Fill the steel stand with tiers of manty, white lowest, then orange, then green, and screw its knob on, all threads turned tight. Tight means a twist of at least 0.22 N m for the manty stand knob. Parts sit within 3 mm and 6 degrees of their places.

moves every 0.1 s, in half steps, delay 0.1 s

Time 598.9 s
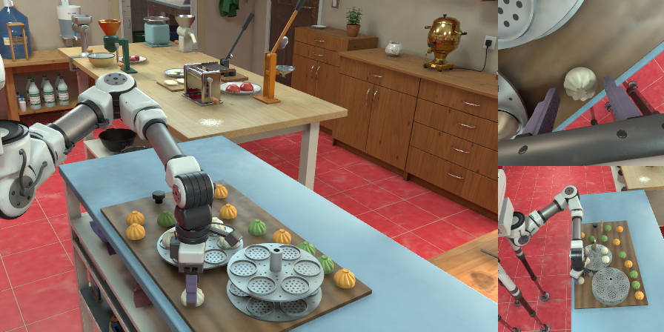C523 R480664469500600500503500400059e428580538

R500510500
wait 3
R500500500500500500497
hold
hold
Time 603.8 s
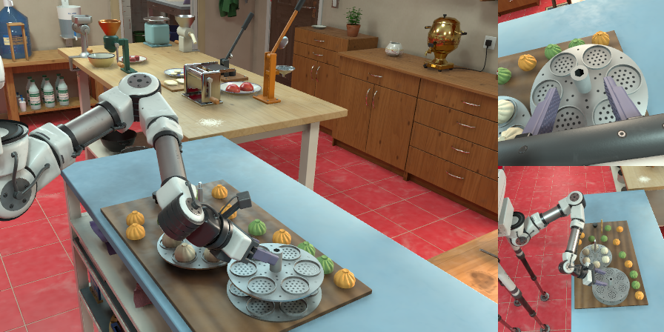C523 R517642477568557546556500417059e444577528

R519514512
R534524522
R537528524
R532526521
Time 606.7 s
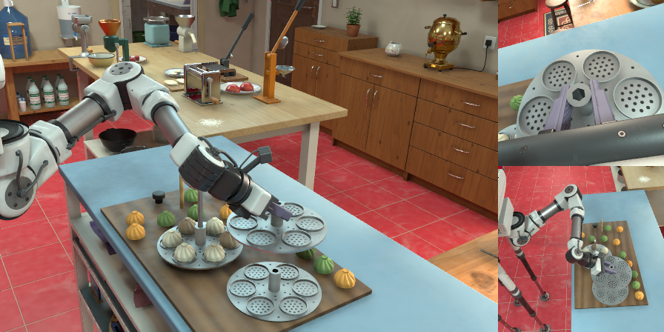C523 R525619485570558542552500414024e433572533

R419474562499564497500
R414488559499566497500
R423496550499560497500
R431498544501552498500
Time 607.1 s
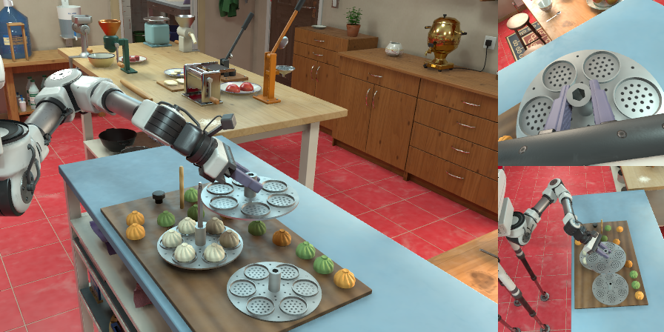C523 R509612496581559509512500401024e391582546

R437500543501546498500
R437498545499544497500e404572483
R435500549499544497500e429606488
R435502546499540497500
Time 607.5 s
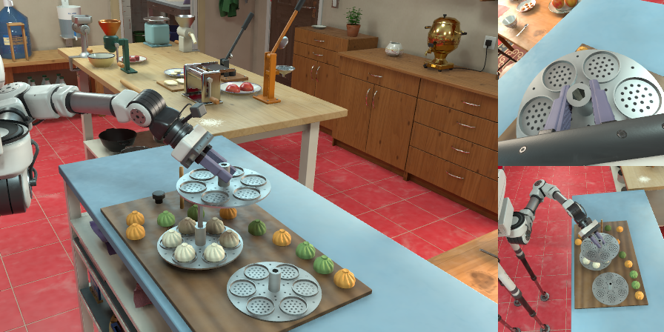C523 R495612505579558481476500403024e364592543

R441506540498528499500
R456506531498514499500
R478506516500506500500
hold
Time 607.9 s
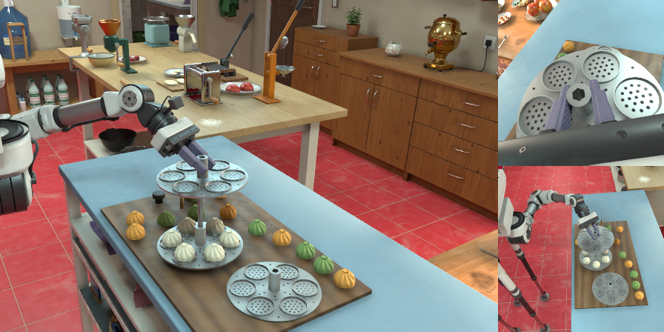C523 R483613514574557464456500410024e354609540

R500500500
hold
R500504500499500502500
R501518498501500503500
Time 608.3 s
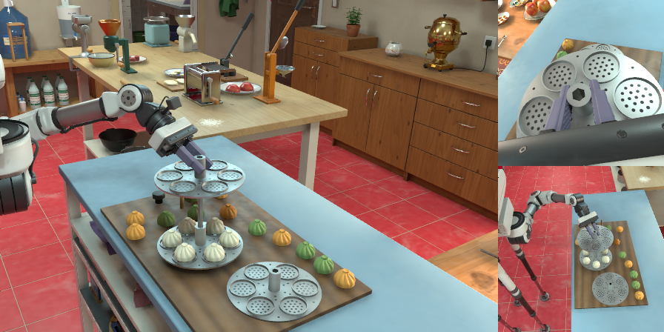C523 R482613514573558464455501411024e354610540

R501530498502498504500
R501532498
R500532500
R500532500
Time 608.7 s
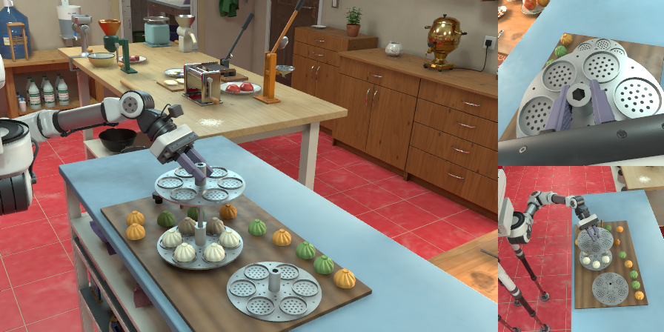C523 R482619514572559465456501410024e354610539

R498548499
R500582500500502504500
R501604498
R503604495
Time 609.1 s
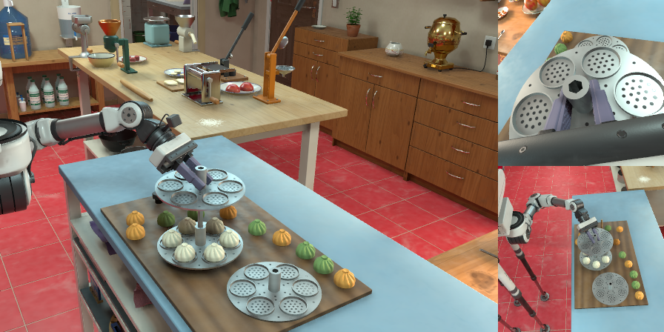C523 R482626515573559466456502410024e352615538

R503590495
R503562495
R503540495502500504536
hold
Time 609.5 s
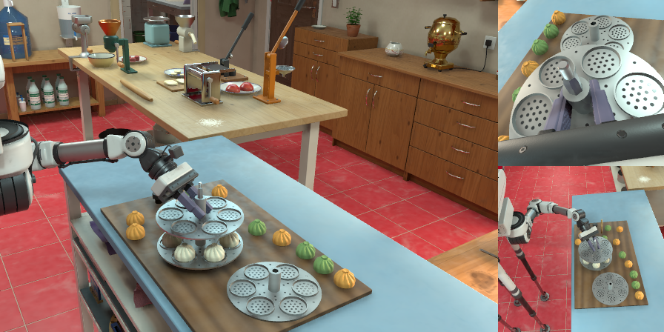C523 R482643515573559464456500410024e351624535

hold
hold
hold
R500502500
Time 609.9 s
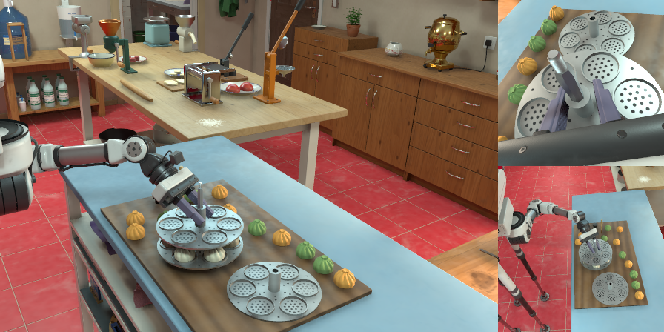C523 R482646514572560465456500410039e351625535

hold
hold
hold
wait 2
R477480514
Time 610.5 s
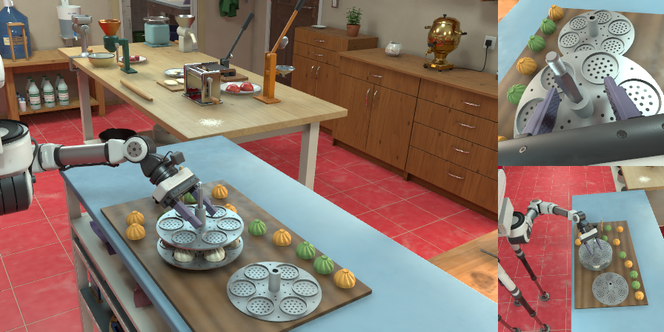C523 R482646514572560465456500410060e351625535

R458460535
R469452570501500503500
R493460600503500509500
R514484618510502521500
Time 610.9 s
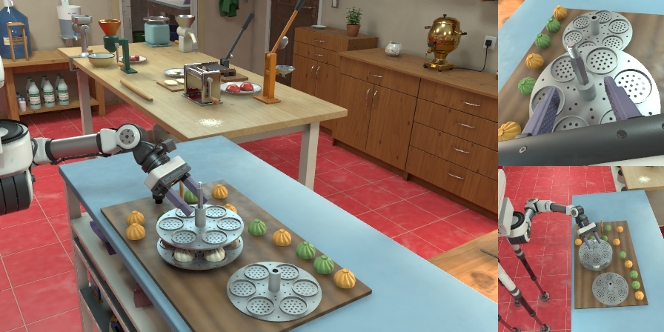C523 R476639522572560465456500410060e347622533

R521510626517502532500
R523530627521502542500
R519544629526502548500
R519550629529502552500
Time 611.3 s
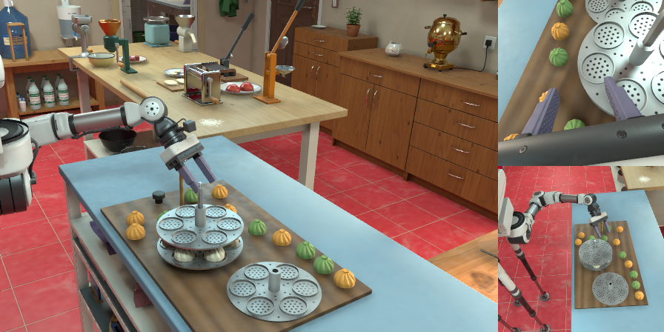C523 R479639547556577471455499411060e360608542

R517550630529502552500
R517548630530502553500
R516546627530502550500
R513536606527500543500
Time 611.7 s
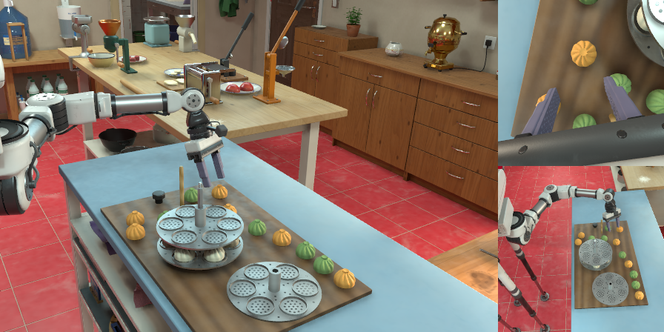C523 R483648574524596486453499412060e386594548

R508528579522500533500
R503516543512500518500
R501506517506500506500
hold
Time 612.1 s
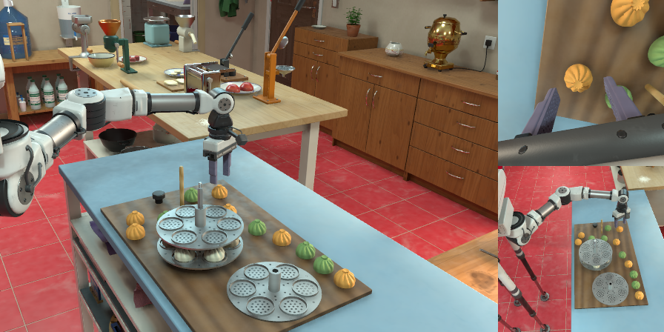C523 R485653591501600499453499412060e407592547

R500502500502500501500
R500508500
R499532502
R497556505
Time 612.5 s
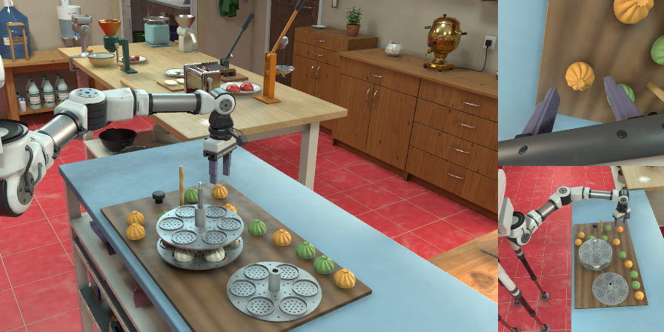C523 R485654591500600500453500412060e407592547

R497560505
R499548502
R500528500
hold
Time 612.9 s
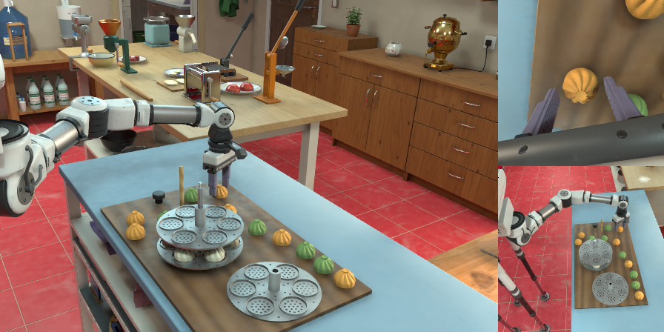C523 R485665592500600500453500412060e407597547

hold
R500498500500500500484
R500500500
hold
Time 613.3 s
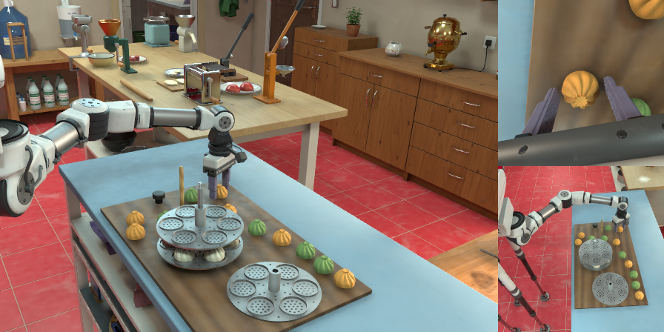C523 R485666592500600500453500412060e408598547

hold
hold
hold
R498468492500500500497
R494434477
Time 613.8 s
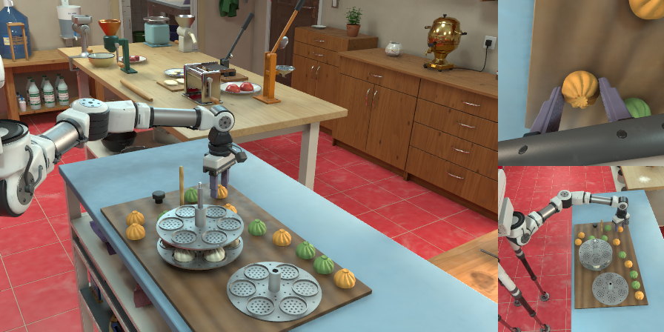C523 R485666592500600500453500412047e408598547

R485420443
R475430406
R469444385
R466456376
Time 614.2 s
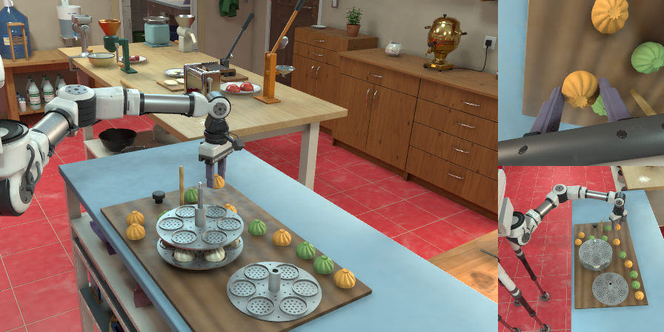C523 R482652581500600501453501412047e398589547

R465462373
R466462371
R468462372
R467462377
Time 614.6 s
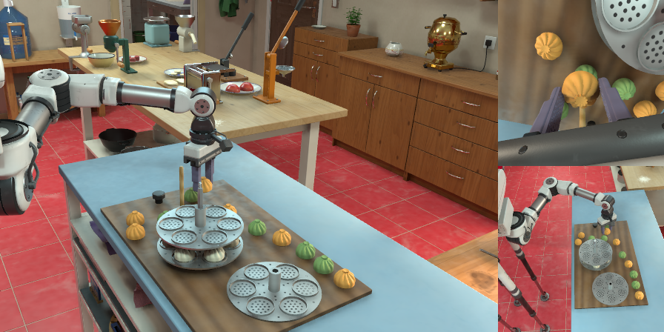C523 R475644554500600501453501412047e386580546

R472470396
R478478424
R489488457
hold
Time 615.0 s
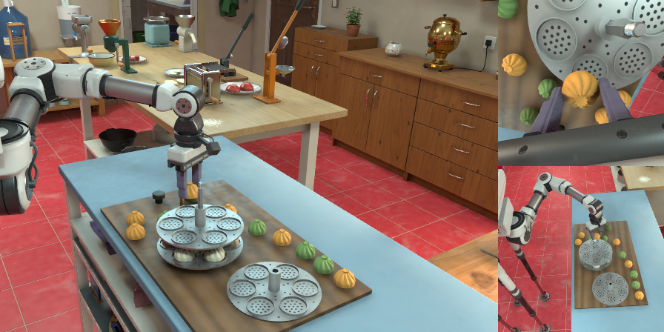C523 R469638533500600501453501412047e380573543

hold
hold
R498526499
R498550499
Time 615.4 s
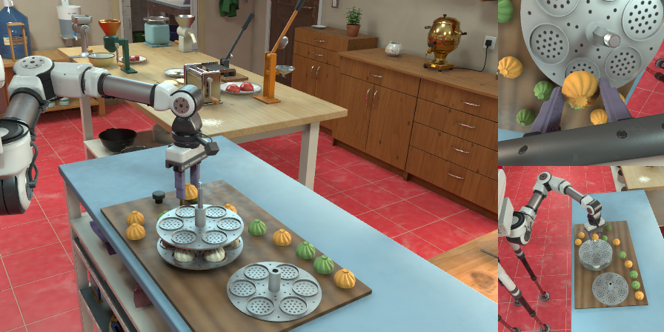C523 R469637531500600500453500412047e380573543

R499552497
R501540498498500499513
R498522499
hold
